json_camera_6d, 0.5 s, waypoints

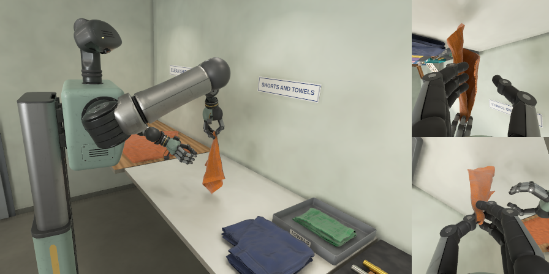R 40 -16 1268, 9 83 55, -99 2 14, 0, tips 0 -6 143, 23 1 144, 0 12 147, -23 3 145. L -68 97 1386, 88 47 6, 16 -41 90, 45, tips 0 32 144, 23 -30 146, 0 -30 147, -23 -30 147. Base. Camera 722, 5 -95 -30
{"right": {"position": [0.040, -0.016, 1.268], "rotation": [-0.104, 0.553, -0.826, -0.991, 0.017, 0.136], "gripper": 0.000, "thumb": [0.000, -0.006, 0.143], "index": [0.023, 0.001, 0.144], "middle": [0.000, 0.012, 0.147], "ring": [-0.023, 0.003, 0.145]}, "left": {"position": [-0.068, 0.097, 1.386], "rotation": [-0.447, 0.780, 0.438, 0.157, -0.413, 0.897], "gripper": 0.045, "thumb": [0.000, 0.032, 0.144], "index": [0.023, -0.030, 0.146], "middle": [0.000, -0.030, 0.147], "ring": [-0.023, -0.030, 0.147]}, "base": [0.000, 0.000, 0.000]}

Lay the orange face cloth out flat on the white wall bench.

{"right": {"position": [0.041, -0.016, 1.268], "rotation": [-0.104, 0.553, -0.826, -0.991, 0.017, 0.136], "gripper": 0.000, "thumb": [0.000, 0.000, 0.140], "index": [0.023, 0.002, 0.144], "middle": [0.000, 0.003, 0.144], "ring": [-0.023, 0.004, 0.145]}, "left": {"position": [-0.023, 0.118, 1.383], "rotation": [-0.447, 0.780, 0.438, 0.157, -0.413, 0.897], "gripper": 0.042, "thumb": [0.000, 0.030, 0.145], "index": [0.023, -0.028, 0.146], "middle": [0.000, -0.028, 0.147], "ring": [-0.023, -0.027, 0.147]}, "base": [0.000, 0.000, 0.000]}
